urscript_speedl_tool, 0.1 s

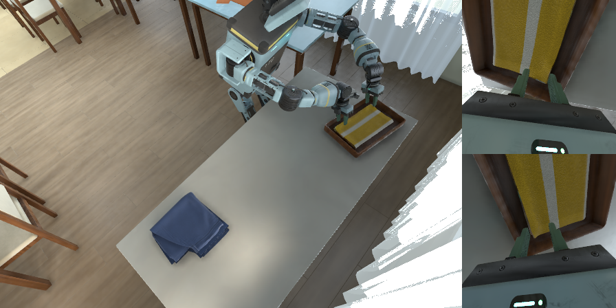R 484 1328 1009, 15 96 -22, 54 -27 -80, 40. L 672 1328 1129, 14 96 -24, -53 28 80, 39. Base. Camera 1404, -9 84 53, 99 11 0

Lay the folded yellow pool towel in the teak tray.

speedl(in_tool([0.006, 0.005, -0.127, 0.02, -0.02, -0.02]), a=5) # right
rq_move(154) # right
speedl(in_tool([-0.001, 0.004, -0.126, 0.00, 0.00, 0.00]), a=5) # left
rq_move(154) # left
set_base([0.000, 0.000, 0.00])
